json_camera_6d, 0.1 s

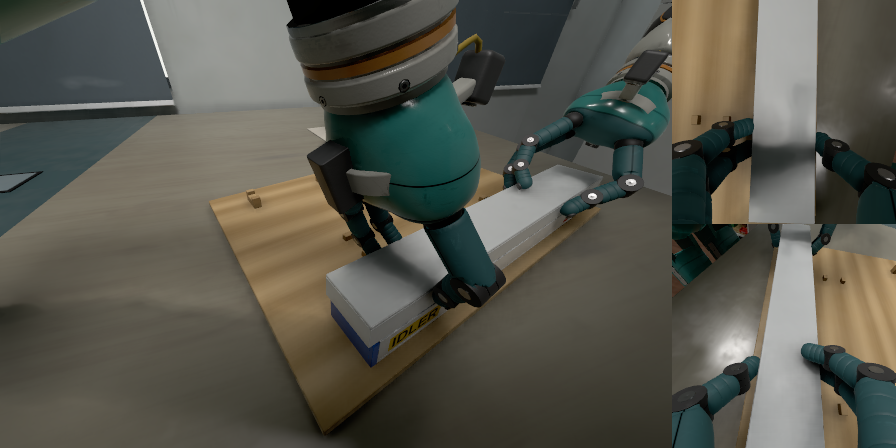R 258 -39 309, -63 77 8, -63 -57 53, 43, tips 0 -29 145, 12 24 145, -12 37 147. L 62 34 210, 30 65 70, 54 49 -68, 50, tips 0 34 145, 12 -33 146, -12 -33 146. Base. Head -12 35. Camera 209, 0 -82 -57
{"right": {"position": [0.258, -0.039, 0.309], "rotation": [-0.454, -0.284, -0.844, -0.627, -0.571, 0.530], "gripper": 0.043, "thumb": [0.000, -0.029, 0.145], "index": [0.012, 0.024, 0.145], "middle": [-0.012, 0.037, 0.147]}, "left": {"position": [0.062, 0.034, 0.210], "rotation": [0.788, -0.582, 0.200, 0.537, 0.492, -0.685], "gripper": 0.050, "thumb": [0.000, 0.034, 0.145], "index": [0.012, -0.033, 0.146], "middle": [-0.012, -0.033, 0.146]}, "base": [0.000, 0.000, 0.000], "head": [-0.208, 0.605]}

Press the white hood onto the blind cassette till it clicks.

{"right": {"position": [0.261, -0.032, 0.316], "rotation": [-0.464, -0.282, -0.840, -0.624, -0.569, 0.536], "gripper": 0.027, "thumb": [0.000, -0.017, 0.142], "index": [0.012, 0.026, 0.146], "middle": [-0.012, 0.014, 0.141]}, "left": {"position": [0.061, 0.041, 0.215], "rotation": [0.791, -0.577, 0.205, 0.536, 0.490, -0.687], "gripper": 0.035, "thumb": [0.000, 0.012, 0.139], "index": [0.012, -0.015, 0.142], "middle": [-0.012, -0.015, 0.142]}, "base": [0.000, 0.000, 0.000], "head": [-0.210, 0.604]}
